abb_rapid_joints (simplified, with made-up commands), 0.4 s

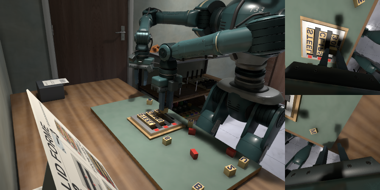R joints 91 63 -107 117 -97 75 12, 392 -271 103, 0 0 -100, 68 -73 0, 32. L joints 88 7 -106 88 -91 74 -6, 423 -33 85, 0 1 -100, -100 -4 0, 23. Torso joints 438. Base. Camera 868 521 423, -48 -79 -39, -86 51 4
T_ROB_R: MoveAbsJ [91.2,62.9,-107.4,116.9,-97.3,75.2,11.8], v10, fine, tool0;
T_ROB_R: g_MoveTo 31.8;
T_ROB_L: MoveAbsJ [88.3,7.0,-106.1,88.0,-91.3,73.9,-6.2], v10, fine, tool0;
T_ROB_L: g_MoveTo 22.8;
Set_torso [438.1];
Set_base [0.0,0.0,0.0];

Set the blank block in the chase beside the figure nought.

T_ROB_L: MoveAbsJ [88.0,6.6,-106.4,87.6,-91.7,73.6,-6.5], v10, fine, tool0;
T_ROB_L: g_MoveTo 13.8;
